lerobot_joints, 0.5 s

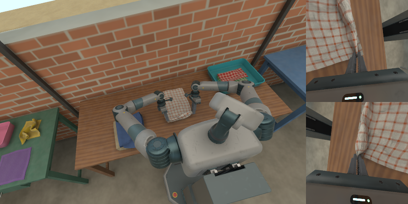R joints 60 34 -84 97 -91 87 -31, 466 -138 46, -42 12 -90, 91 6 -41, 5. L joints 68 31 -96 96 -86 78 -28, 464 104 46, -41 -13 -90, -91 5 41, 7. Torso joints 793. Base. Camera -104 232 1198, 56 -3 -83, -22 -97 -11
{"right_j1.pos": 59.6, "right_j2.pos": 34.0, "right_j3.pos": -83.9, "right_j4.pos": 96.8, "right_j5.pos": -91.1, "right_j6.pos": 87.1, "right_j7.pos": -31.4, "right_grip.pos": 4, "left_j1.pos": 67.5, "left_j2.pos": 30.6, "left_j3.pos": -96.0, "left_j4.pos": 96.3, "left_j5.pos": -85.8, "left_j6.pos": 78.1, "left_j7.pos": -28.0, "left_grip.pos": 6, "t1.pos": 793.4, "forward.pos": 0.0, "left.pos": 0.0, "turn_left.pos": 0.0}

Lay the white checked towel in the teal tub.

{"right_j1.pos": 57.5, "right_j2.pos": 37.0, "right_j3.pos": -85.9, "right_j4.pos": 105.8, "right_j5.pos": -97.7, "right_j6.pos": 82.7, "right_j7.pos": -24.6, "right_grip.pos": 24, "left_j1.pos": 66.0, "left_j2.pos": 33.0, "left_j3.pos": -98.0, "left_j4.pos": 105.1, "left_j5.pos": -93.8, "left_j6.pos": 74.0, "left_j7.pos": -20.0, "left_grip.pos": 22, "t1.pos": 793.8, "forward.pos": 0.0, "left.pos": 0.0, "turn_left.pos": 0.0}
